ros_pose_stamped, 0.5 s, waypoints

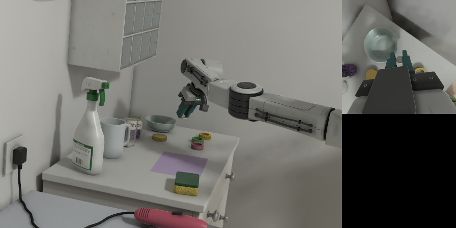R 384 -789 78, 0 -57 -82, -100 -1 0, 20. Camera 1519 901 576, -52 -82 -24, -85 51 12
pose: {position: {x: 0.3844, y: -0.7885, z: 0.0779}, orientation: {x: 0.678, y: -0.673, z: 0.210, w: 0.210}}
gripper: {position: 0.0203}

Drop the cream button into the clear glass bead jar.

pose: {position: {x: 0.5391, y: -0.7699, z: 0.1252}, orientation: {x: 0.817, y: -0.451, z: 0.315, w: 0.173}}
gripper: {position: 0.0000}
